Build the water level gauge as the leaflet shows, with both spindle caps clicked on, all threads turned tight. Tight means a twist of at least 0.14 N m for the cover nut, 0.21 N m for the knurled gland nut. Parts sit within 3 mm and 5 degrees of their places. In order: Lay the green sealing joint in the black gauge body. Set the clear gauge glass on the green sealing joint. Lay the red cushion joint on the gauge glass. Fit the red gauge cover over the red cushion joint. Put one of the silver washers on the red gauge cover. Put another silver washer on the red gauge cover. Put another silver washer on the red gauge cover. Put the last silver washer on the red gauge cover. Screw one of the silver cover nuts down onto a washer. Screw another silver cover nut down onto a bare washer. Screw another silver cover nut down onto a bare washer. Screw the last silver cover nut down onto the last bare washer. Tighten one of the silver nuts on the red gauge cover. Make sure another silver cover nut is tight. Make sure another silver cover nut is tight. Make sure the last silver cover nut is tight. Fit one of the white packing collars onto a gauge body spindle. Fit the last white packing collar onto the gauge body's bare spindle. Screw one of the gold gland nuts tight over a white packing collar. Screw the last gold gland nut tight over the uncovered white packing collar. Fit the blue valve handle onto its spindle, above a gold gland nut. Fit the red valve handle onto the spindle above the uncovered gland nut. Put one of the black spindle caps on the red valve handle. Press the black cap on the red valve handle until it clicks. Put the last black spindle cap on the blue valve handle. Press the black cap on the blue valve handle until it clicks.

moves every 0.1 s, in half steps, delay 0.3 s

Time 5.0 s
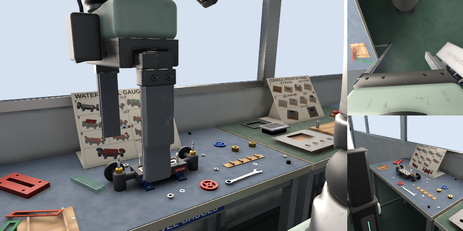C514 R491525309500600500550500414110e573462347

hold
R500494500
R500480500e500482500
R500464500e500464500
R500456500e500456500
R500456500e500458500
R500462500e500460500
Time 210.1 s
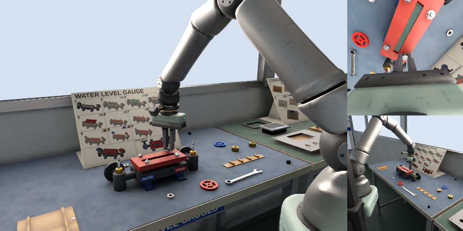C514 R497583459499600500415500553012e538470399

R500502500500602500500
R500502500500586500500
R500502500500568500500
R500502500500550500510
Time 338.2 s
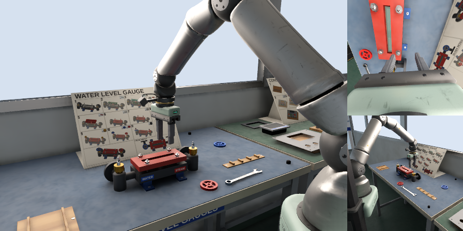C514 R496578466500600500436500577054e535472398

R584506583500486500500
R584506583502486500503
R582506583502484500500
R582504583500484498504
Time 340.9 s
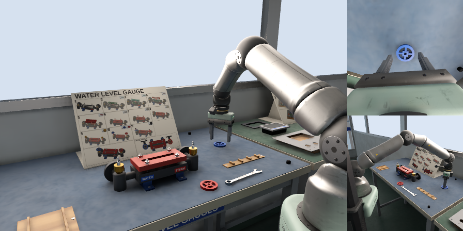C514 R555600524500600500413501549071e560502443

hold
R500500500500500502475
hold
R500500500
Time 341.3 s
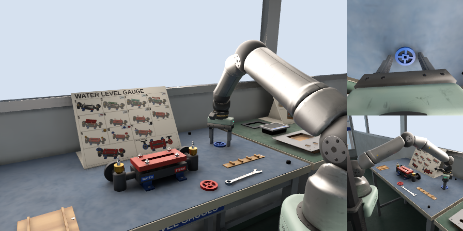C514 R555604524500600500413501549071e560504444

hold
hold
hold
R496478496
R489456489
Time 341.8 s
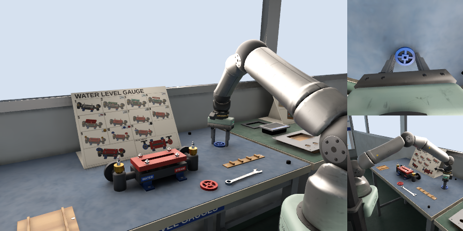C514 R555604524500600500413500549054e560503444

R467442469500504500500
R445442447500506498500
R427452428500508498500
R421464421500510500500
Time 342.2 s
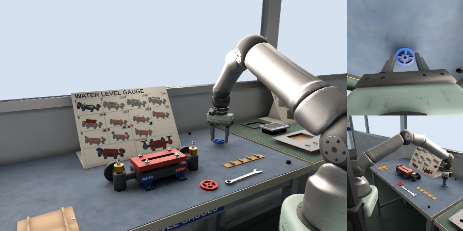C514 R553597522500600500413500549054e560500442

R418472419500510500500e469448441
R416474417498508500500
R416476417498508500500
R416476417500510500500
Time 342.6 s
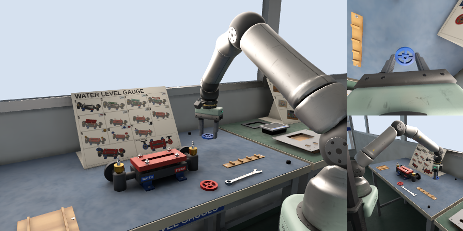C514 R536588506500600501417500555054e552486429

R416476415500510500500
R416476417500510500500
R416476417500510500500
R416476417498510500500
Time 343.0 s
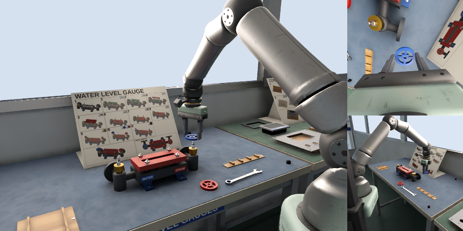C514 R518582487500600501421500561054e544477416

R416476417498508500500
R414476417500508500500
R414476417500510500500
R416476417500510500500
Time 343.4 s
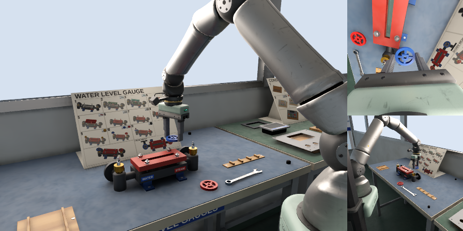C514 R499577469500600500426500567054e538472403

R416476417500510500500
R418476417500508500500
R419482421498508500500
R423488425498508500500
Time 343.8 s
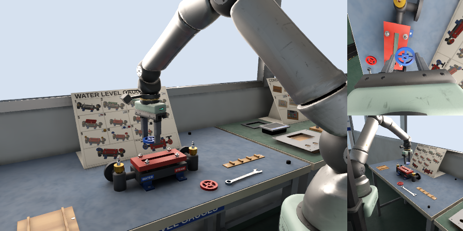C514 R480572450500600500431500572054e533470391

R440498441500506500500
R460510459500504502500
R480522482500504502500
R493530495
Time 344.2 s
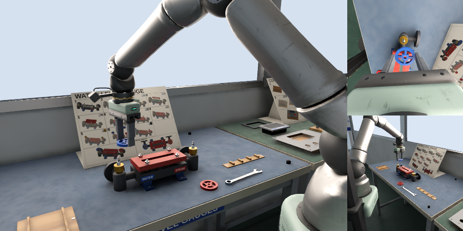C514 R462568433501600500435501576054e527471382

R500520500
hold
hold
R500500500
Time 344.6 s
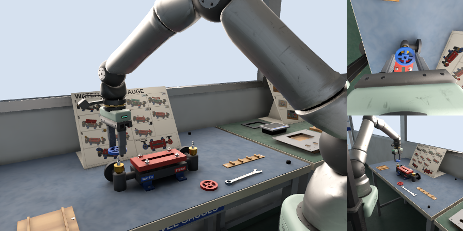C514 R459573429500600500437500578054e523474380

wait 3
R500512500
R502524500
R500526500
R500520500
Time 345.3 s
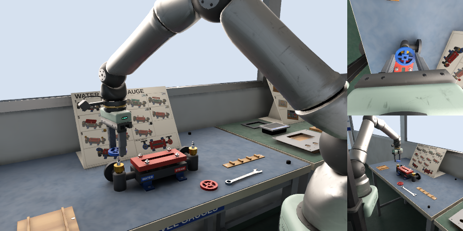C514 R459574429500600500437500578054e523474380

R500512500
R500506502
R498502500
hold
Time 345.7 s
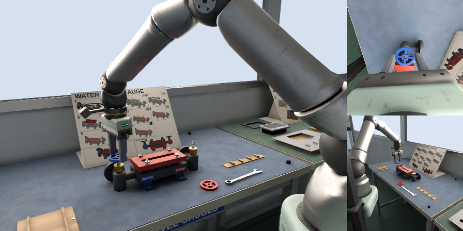C514 R459579429500600500437500578054e521476381

R500500498
R502502498
R502502500
hold
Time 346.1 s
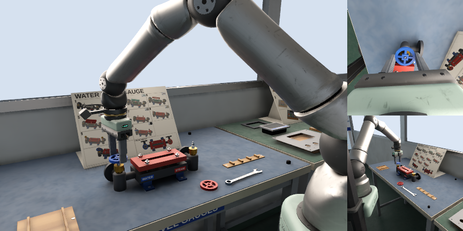C514 R459579429500600500437500578054e521476381

R500500502
hold
hold
hold
R500504500
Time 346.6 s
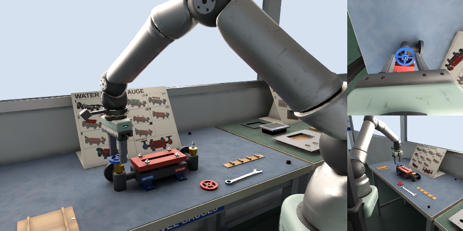C514 R459580429500600500437500578054e521476381

R500510500500500500512
hold
hold
hold
hold
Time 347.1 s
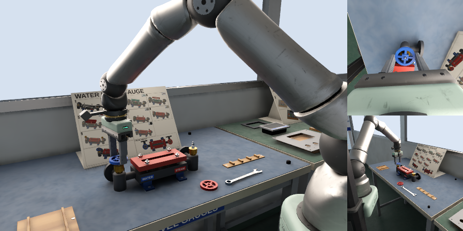C514 R459581429500600500437500578059e521476381

hold
R504482500
R514464499
R540462500
R569472504
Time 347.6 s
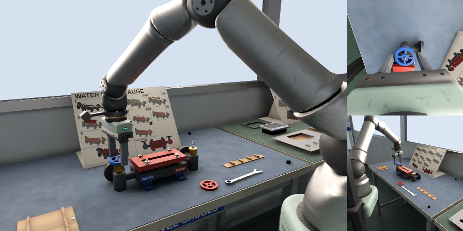C514 R459581429500600500437500578066e521476381

R593488504
R607504502500500500503
R611516504
R611520504
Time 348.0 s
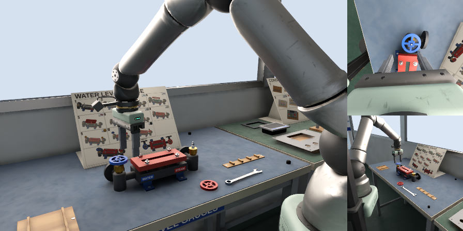C514 R470574430500600500437500578066e528470380

R611522504
R609522502
R609524502
R609524504500500498503
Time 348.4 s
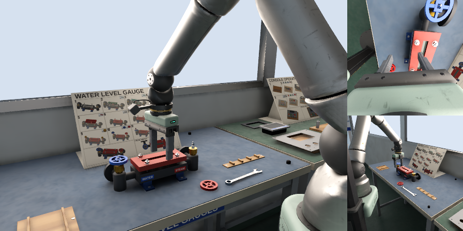C514 R495577430499600500437499578069e541461379

R597526503
R581530503
R554530501
R526526502e500504520
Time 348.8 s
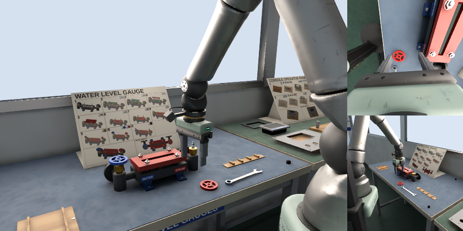C514 R519582431500600500437499578072e551456380

R510516501
hold
hold
R498500500
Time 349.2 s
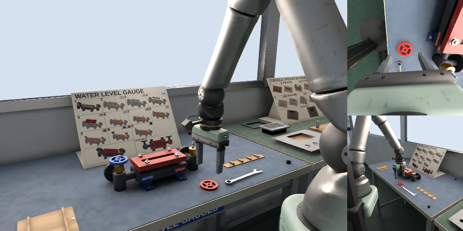C514 R529589431500600500437500578072e553456384

hold
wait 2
R500520500
R500542500
R500554502
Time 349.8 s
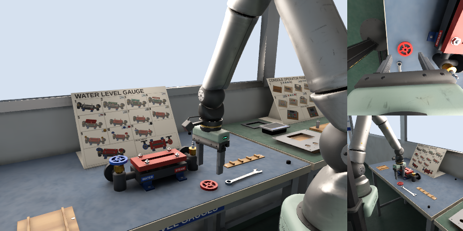C514 R529589431500600500437500578072e553456384

R500558502
R500546500
R500530500
R500514498
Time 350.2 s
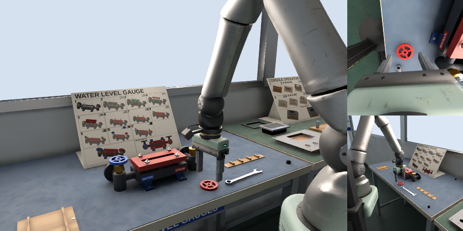C514 R529596431500600500437500578072e548460389

R500504500
hold
R500498500500500500474
hold
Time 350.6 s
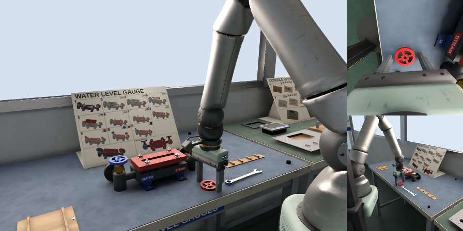C514 R529604431500600500437500578072e544464395

hold
hold
hold
hold
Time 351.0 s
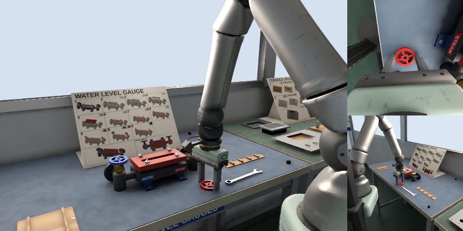C514 R529604431500600500437500578053e545464394

R500478500500500500504
R500454502
R497428508500502500500
R494412521500508500500
R486408543500518500500
R478416566498526500500
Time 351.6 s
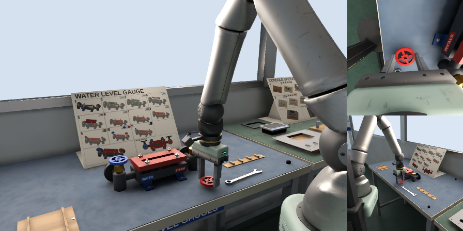C514 R529599432500600500437500578053e547461391

R472434587498532498500
R469452597500538500500
R468468591502536500500
R475482577502528500500
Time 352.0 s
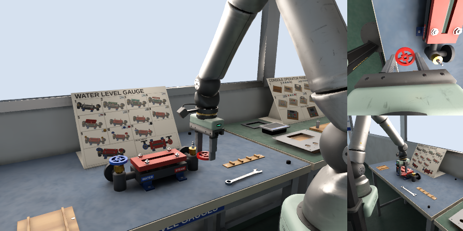C514 R526579441500600500447500585053e553456384

R484500550500518500500
R494514525500510500500
R497512508
R498506502
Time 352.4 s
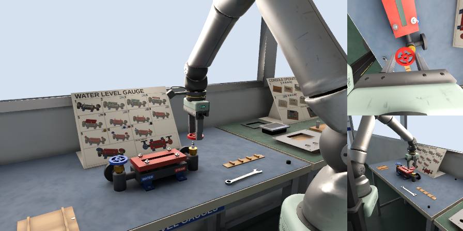C514 R519571460500600500471500596053e546462391

hold
hold
hold
hold
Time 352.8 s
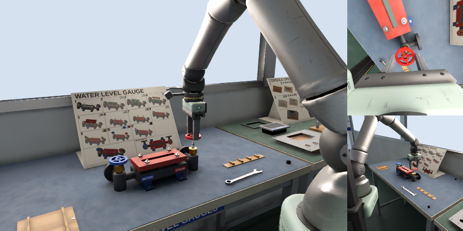C514 R518574464500600500475500597053e543464393

hold
R500510498500502500500
R500522498
R498526500
R500522500
R500512500
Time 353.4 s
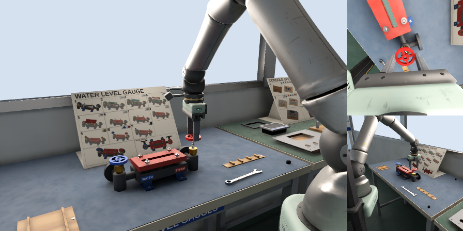C514 R519575463500600500476500597053e543464394

R498504502
R498502500
hold
hold
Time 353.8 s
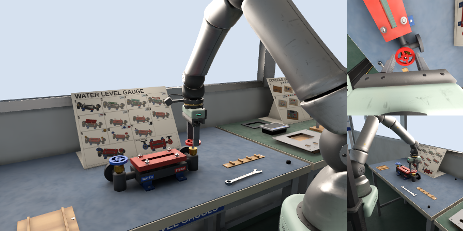C514 R518579463500600500476500597053e541466395

R502502498
R502502500
hold
hold
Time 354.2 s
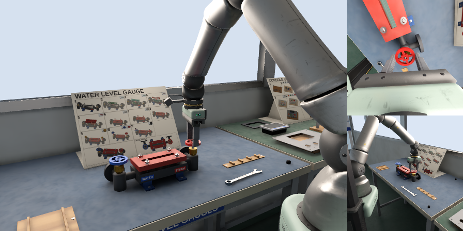C514 R518579463500600500476500597053e541466395

R500500500
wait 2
R500504500
R500508500500500500512
R500508500
hold
